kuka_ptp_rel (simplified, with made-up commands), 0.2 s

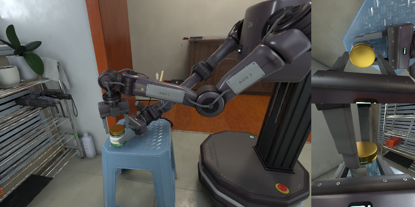R joints 45 -13 -74 32 7 10 -136, 641 247 500, 62 75 -21, 77 -64 0, 66. L joints 41 2 -3 63 15 -104 110, 637 246 543, 0 0 -100, -83 -56 0, 72. Torso joints 399. Camera 363 742 901, 19 -89 -42, -98 -20 -3

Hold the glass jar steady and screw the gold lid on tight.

R: GRIP(55.7)
L: PTP_REL {A1 0.13, A2 0.32, A3 -1.72, A4 -0.18, A5 5.28, A6 0.08, A7 6.75}
L: GRIP(32.4)
